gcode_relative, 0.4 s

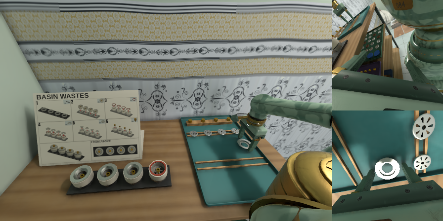R 250 -654 24, 0 0 -100, 79 -62 0, 75. L 272 37 -18, -35 -82 -45, -53 57 -63, 110. Base. Head -43 33. Camera 169 -61 505, 61 -57 -54, -68 -73 0

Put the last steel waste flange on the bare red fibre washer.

T1 G91 G1 X-0.5 Y-0.4 Z-0.9 A0.4 B0.4 C0.0 S60.2
